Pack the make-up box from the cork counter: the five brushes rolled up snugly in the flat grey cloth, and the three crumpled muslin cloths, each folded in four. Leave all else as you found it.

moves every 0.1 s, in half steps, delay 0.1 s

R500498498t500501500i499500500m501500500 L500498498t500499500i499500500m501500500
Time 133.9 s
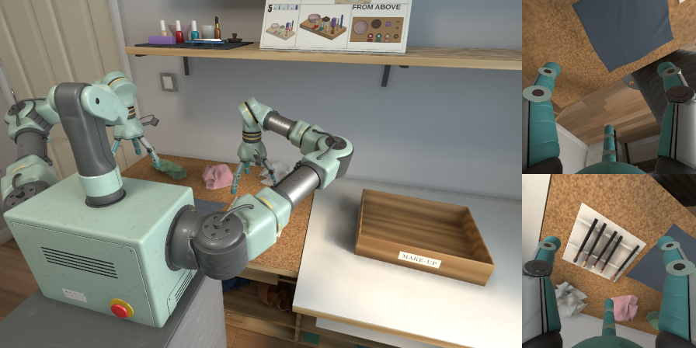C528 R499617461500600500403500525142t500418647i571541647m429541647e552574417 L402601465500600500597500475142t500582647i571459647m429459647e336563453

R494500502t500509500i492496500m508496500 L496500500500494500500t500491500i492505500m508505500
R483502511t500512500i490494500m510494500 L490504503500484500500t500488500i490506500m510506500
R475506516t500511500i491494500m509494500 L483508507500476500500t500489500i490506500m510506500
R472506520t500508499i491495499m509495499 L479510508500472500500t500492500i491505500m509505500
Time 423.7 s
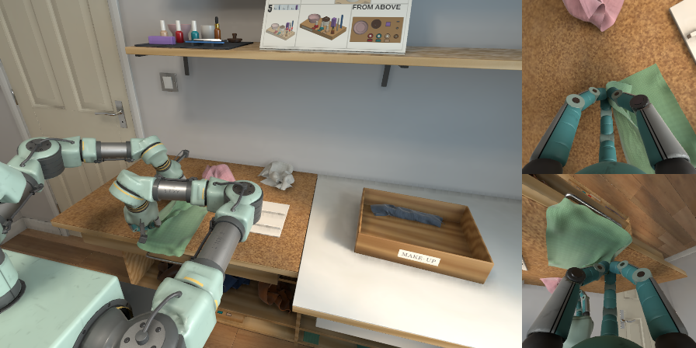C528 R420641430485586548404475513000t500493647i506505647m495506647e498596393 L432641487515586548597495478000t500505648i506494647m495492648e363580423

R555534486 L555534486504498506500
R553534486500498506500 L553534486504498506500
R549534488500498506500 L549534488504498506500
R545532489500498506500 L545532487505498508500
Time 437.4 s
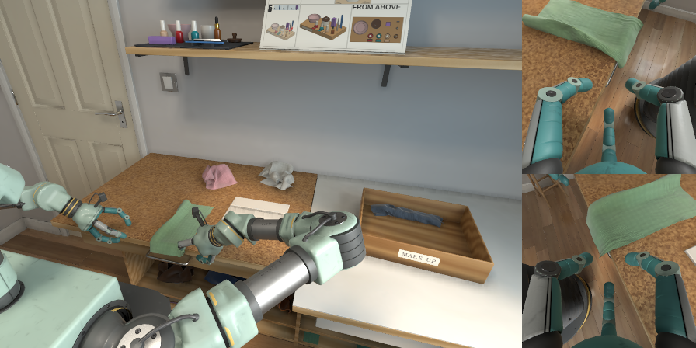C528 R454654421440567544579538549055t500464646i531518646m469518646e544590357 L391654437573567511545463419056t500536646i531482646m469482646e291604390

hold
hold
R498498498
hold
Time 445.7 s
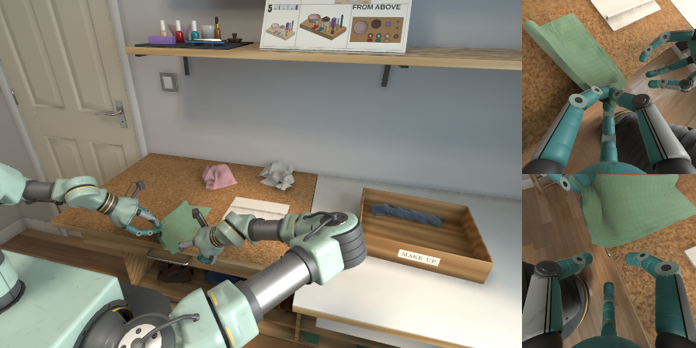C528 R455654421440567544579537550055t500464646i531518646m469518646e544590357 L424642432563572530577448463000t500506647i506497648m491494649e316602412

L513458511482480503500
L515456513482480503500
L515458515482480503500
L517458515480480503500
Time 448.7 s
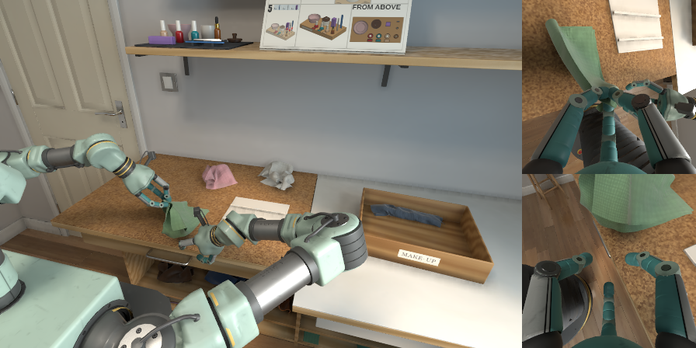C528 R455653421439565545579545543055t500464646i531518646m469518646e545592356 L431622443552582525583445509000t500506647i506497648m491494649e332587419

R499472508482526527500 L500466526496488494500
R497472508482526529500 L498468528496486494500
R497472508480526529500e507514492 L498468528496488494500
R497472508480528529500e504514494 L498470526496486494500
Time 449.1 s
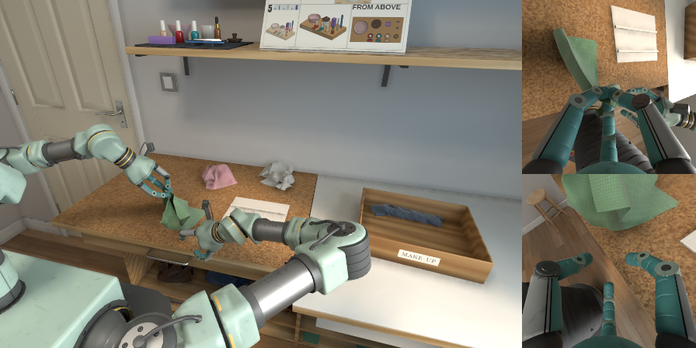C528 R455648423436560548575562524055t500464646i531518646m469518646e547595353 L431617448553580527580442516000t500506647i506497648m491494649e333585419

R497474510482528527500 L500472524496488494500
R497474510482528527500 L498476524496488496500
R497474512482526529500 L498478524496488496500
R497474512482526529500 L498478524498490496500
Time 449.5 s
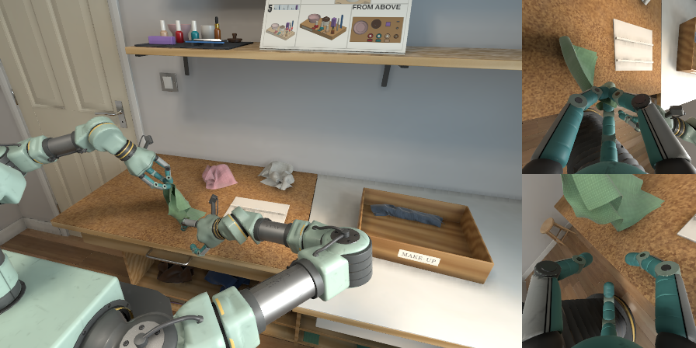C528 R455643425435555552566575504055t500464646i531518646m469518646e548598352 L431612453553579529576440524000t500506647i506497648m491494649e334584419

R497474512482526529500 L500480522498492496500
R495474512480528529500 L498480522498492496500
R495474514480528529500 L498480522498492496500
R495474516480528529500 L498480522498492496500
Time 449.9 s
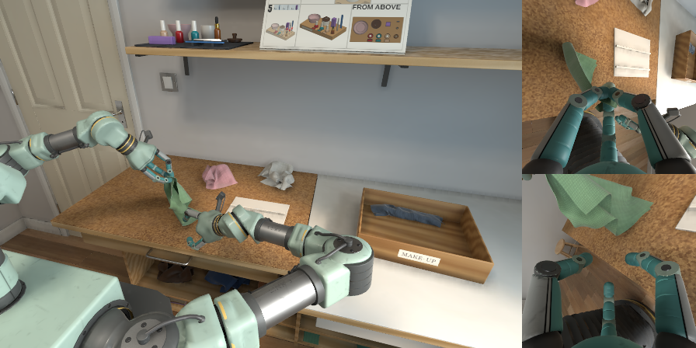C528 R454639428434550557551585484055t500464646i531518646m469518646e548603352 L431609457554579531574439529000t500506647i506497648m491494649e335583419

R495474516480528529500 L498482522498492496500
R495476516480528529500 L499482520498492496500
R493476518480528531500 L499484520498492496500
R493476519482528531500 L499484518498492498500
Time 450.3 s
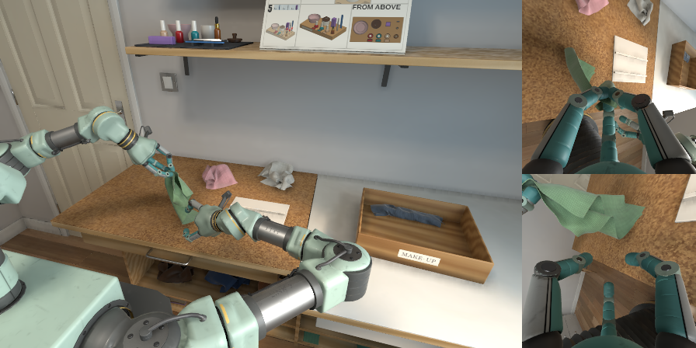C528 R454635431436546561534589468055t500464646i531518646m469518646e548606353 L431607461554578532571437532000t500506647i506497648m491494649e336582419

R493476519482530529500 L499486518498492498500
R492476521480530529500e487522519 L499486518498492496500
R492476521480528529500e484520521 L499488518498492496500
R492474523480528529500e484514523 L497490518498492496500
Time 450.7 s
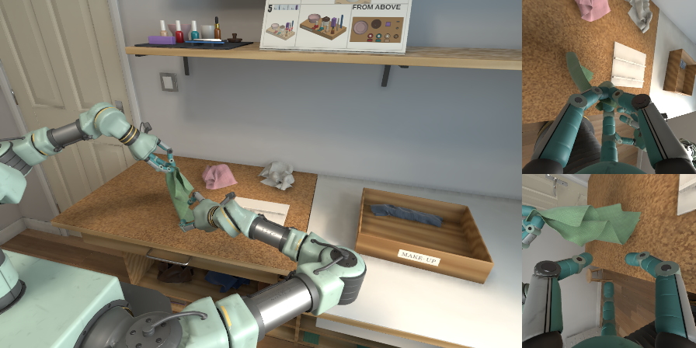C528 R453632435439543567511588454055t500464646i531518646m469518646e546611355 L431605465554577534568437537000t500506647i506497648m491494649e337581419

R492478523480528529500 L497492518496492496500
R490478521482528529500 L499492516498492496500
R493484516489520519500 L499492510498494498500
R496490506493510510500
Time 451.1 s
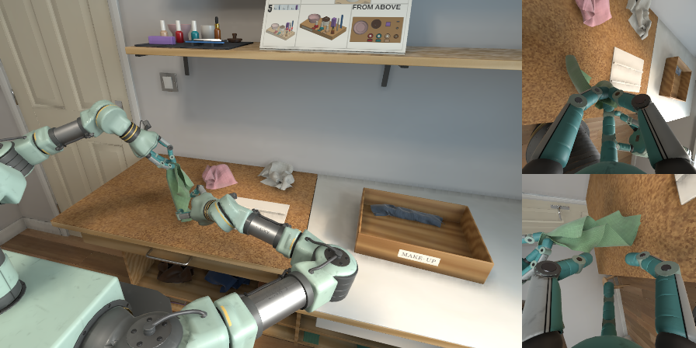C528 R452628439443541571488581443055t500464646i531518646m469518646e543614359 L430604468554577535565436541000t500506647i506497648m490494649e338581420

R500494500
hold
hold
hold
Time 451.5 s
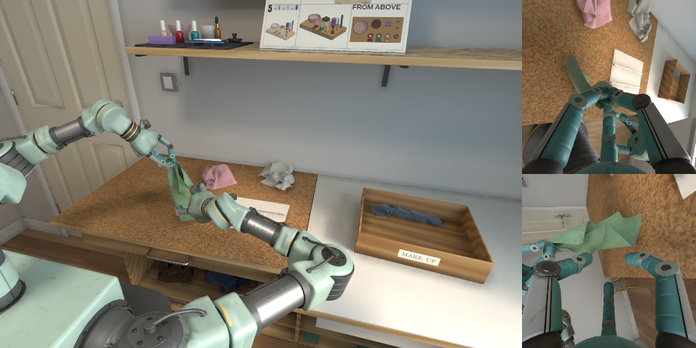C528 R452627441445541572482579441055t500464646i531518646m469518646e542615360 L430603469554577535564436542000t500506647i506497648m490494649e339581420

hold
hold
hold
hold
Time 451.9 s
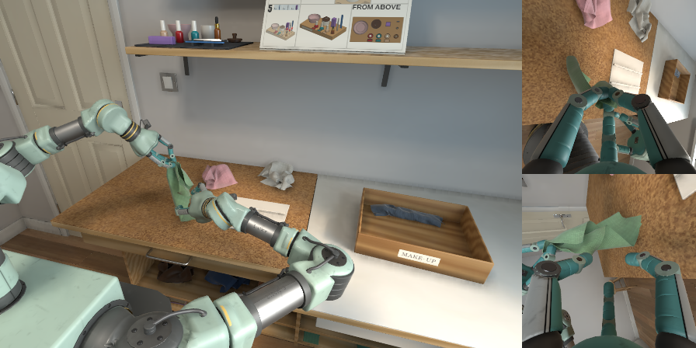C528 R452627441445541573482579441055t500464646i531518646m469518646e542615360 L431603469554577536564436542000t500506647i506497648m490494649e339581420

R502490498 L502492494498490502500
R504484500500498500500 L507486492496480504500
R506478500 L511480491494474506500
R508478501 L511478489493472508500
R508478499500498500500 L509478491493470508500
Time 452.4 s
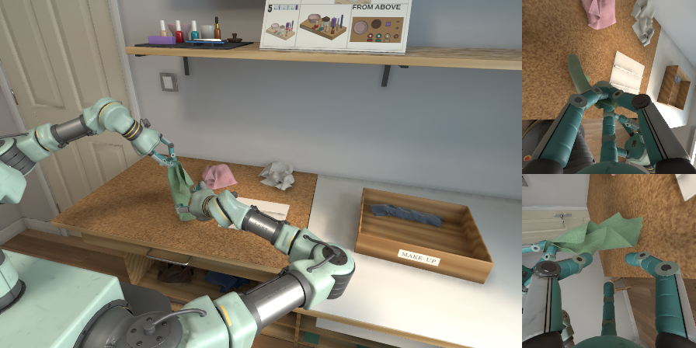C528 R452625441444541572482579441055t500464646i531518646m469518646e543613360 L431602469549578538561438549000t500506647i506497648m490494649e341578419

R508476501 L509478491493470508500
R506476500500498498500 L509480491494470506500
R506476500498498498500 L509480491494472506500
R506478500 L509480489494472506500
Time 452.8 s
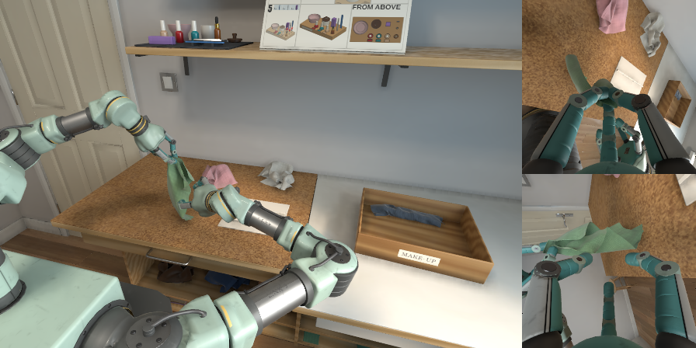C528 R454622441443541572483579441055t500464646i531518646m469518646e543610359 L433599467538582543554443562000t500506647i506497648m490494649e347571419

R508478501 L509480491493472508500
R508478499500498500500 L511478491493472508500
R508476499500498500500 L511480491491472507500
R508476501 L509480491492472505500
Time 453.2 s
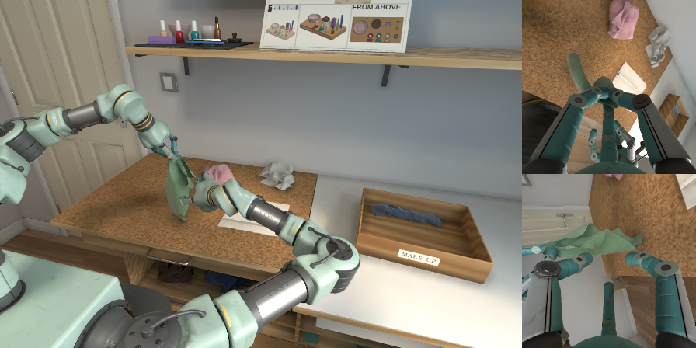C528 R455618442443542571484579440055t500464646i531518646m469518646e544608359 L434596466527585545545447572000t500506647i506497648m490494649e354565417

R506478500498498498500e504476498 L509480491494470506500
R506478500 L509480491493470508500e553466484
R506478500 L509480491493472508500
R506476500500498500500 L509478491493472508500
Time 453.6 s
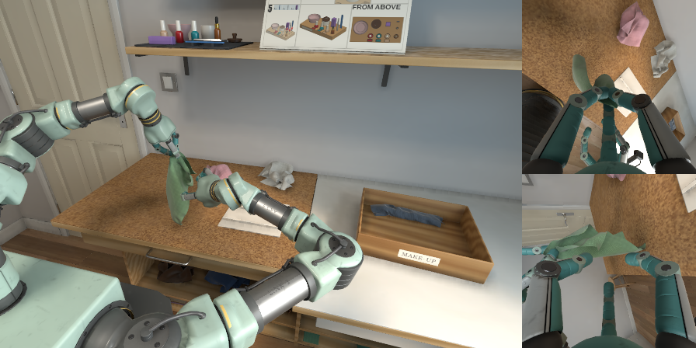C528 R457614442443543570485578439055t500464646i531518646m469518646e545602358 L436593465515588544531453583000t500506647i506497648m490494649e365558414

R506480500 L509480491494472506500
R506478500500498500500 L509480493494472506500
R506478500 L507480492494472506500
R504482498 L505486492
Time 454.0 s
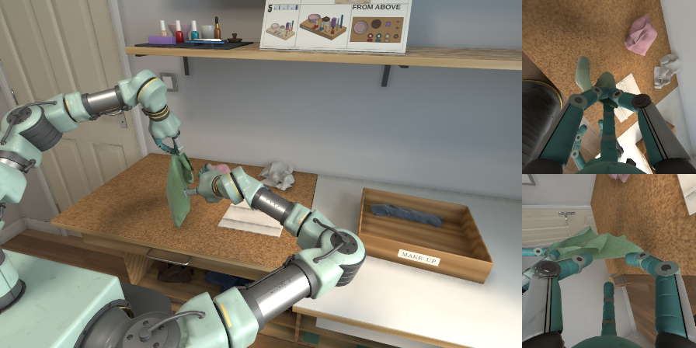C528 R458611442442543569486578439055t500464646i531518646m469518646e545601357 L438590464505590543520457588000t500506647i506497648m490494649e371554412

L500492494498490502500
hold
hold
hold
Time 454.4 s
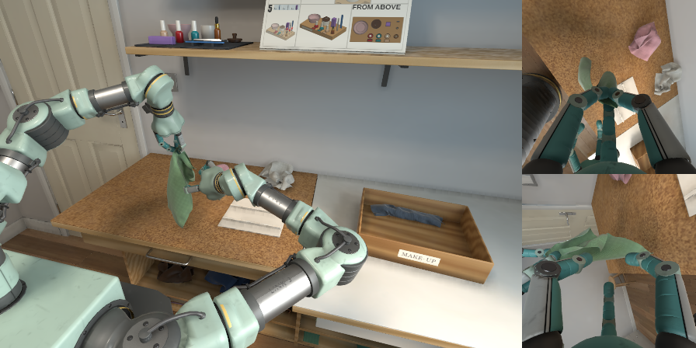C528 R459609442442543569486578439055t500464646i531518646m469518646e545600357 L438588463500591541513459590000t500506647i506497648m490494649e376552410

hold
hold
R496498498
hold
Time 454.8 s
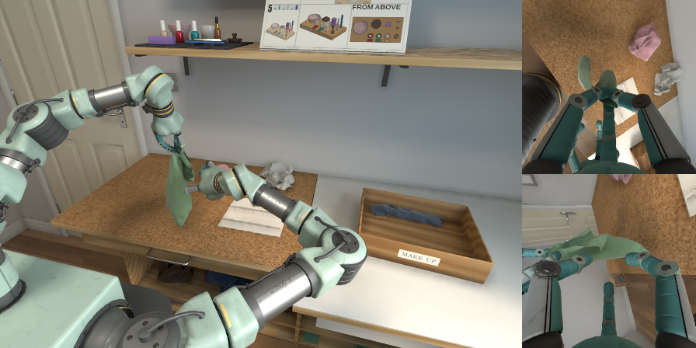C528 R459609442442543569486578439055t500464646i531518646m469518646e545600357 L438588463500591541513459590000t500506647i506497648m490494649e376552410

R494498500
hold
hold
hold
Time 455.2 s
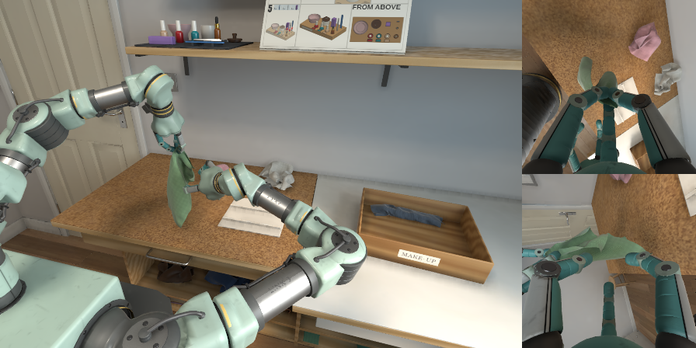C528 R459609443442543569486578439055t500464646i531518646m469518646e545600357 L438588463500591541513459590000t500506647i506497648m490494649e376552410

hold
hold
hold
hold
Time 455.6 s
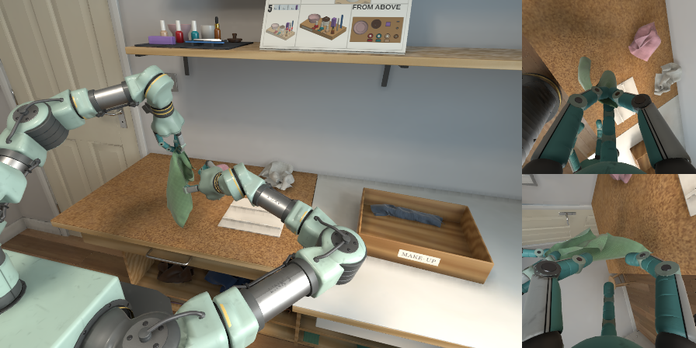C528 R459609443442543569486578439055t500464646i531518646m469518646e545600357 L438588463500591541513459590000t500506647i506497648m490494649e376552410

hold
hold
hold
hold
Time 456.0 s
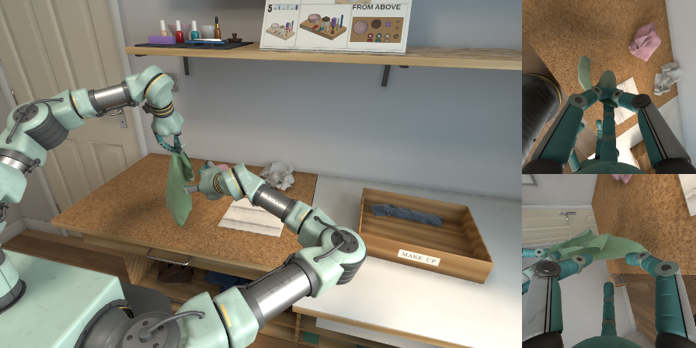C528 R459609443442543569486578439055t500464646i531518646m469518646e545600357 L438588463500591541513459590000t500506647i506497648m490494649e376552410

hold
hold
hold
hold
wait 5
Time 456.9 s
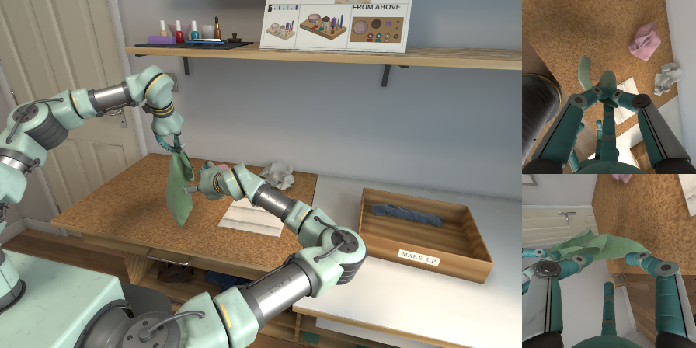C528 R459609443442543569486578439055t500464646i531518646m469518646e545600357 L438588463500591541513459590000t500506647i506497648m490494649e376552410

hold
R498498500498498500500t500499500i501501500m499501500
R493496508498498502500t500493500i507504500m494504500
R491492519496498506500
R486492527495498508500
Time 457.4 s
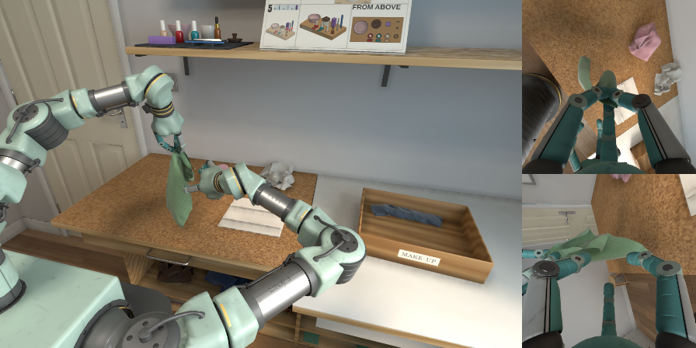C528 R459609443441543568486577438063t500460646i534520646m466520646e545600358 L438588463500591541513459590000t500506647i506497648m490494649e376552410

R486492529493498508500
R484492529495498508500
R486490529495500508500
R486492529495500510500
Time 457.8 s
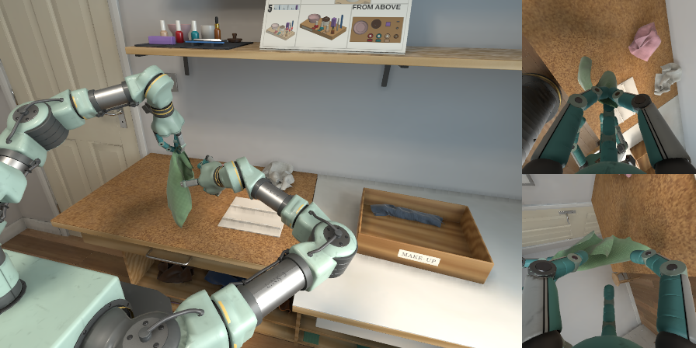C528 R456608449438543566482574435069t500458646i537522646m463521646e541601363 L438588463500591541513459590000t500506647i506497648m490494649e376552410

R486492529493498510500
R486492529493498510500
R486492529495498508500
R486492529495498508500
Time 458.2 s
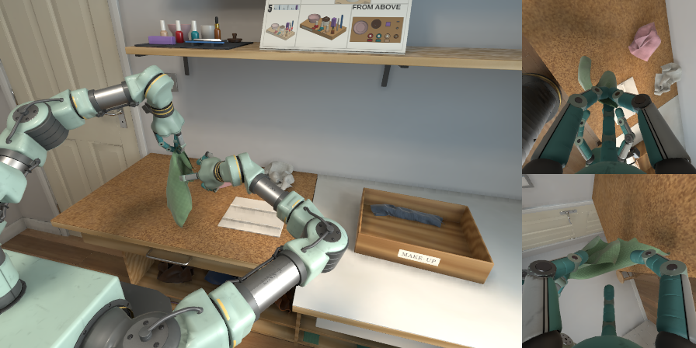C528 R454607454435542563479571432069t500458646i537522646m463521646e538601366 L438588463500591541513459590000t500506647i506497648m490494649e376552410

R486492527495498508500
R491492517
R493496508
hold
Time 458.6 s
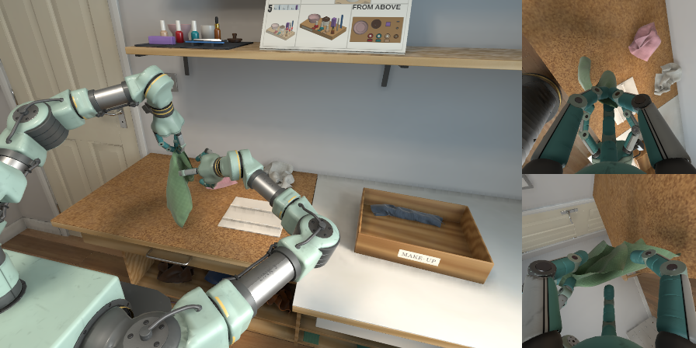C528 R453606459433541562477568430069t500458646i537522646m463521646e535602370 L438588463500591541513459590000t500506647i506497648m490494649e376552410

hold
hold
hold
hold
hold
